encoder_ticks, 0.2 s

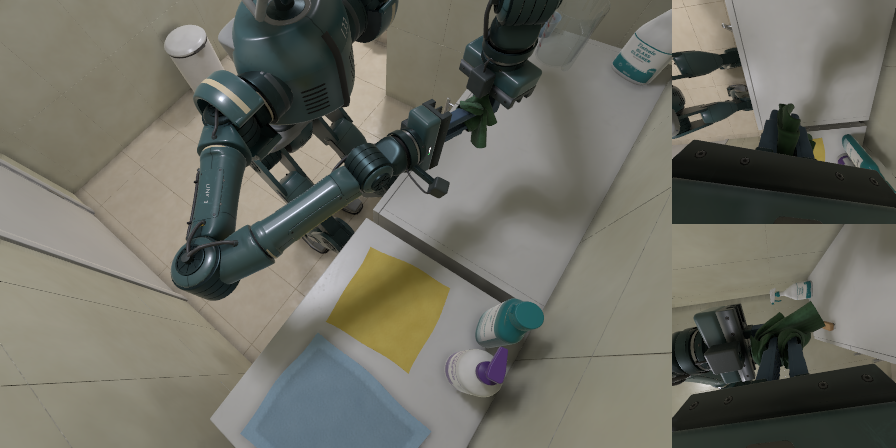R joints 96 53 -85 124 -84 14 -93, 436 2 411, 34 93 -13, 5 -16 -99, 12. L joints 135 13 -114 81 -46 89 128, 446 39 390, 0 1 -100, 94 -33 0, 14. Torso joints 258. Base. Camera 543 -416 878, -33 25 -91, 78 61 -12
3139,2656,1085,3454,1089,2209,988,12,3583,2199,754,2966,1528,3061,3502,14,258,0,0,2048

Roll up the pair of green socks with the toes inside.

3139,2657,1085,3454,1088,2210,989,21,3584,2200,755,2968,1528,3061,3502,8,258,0,0,2048
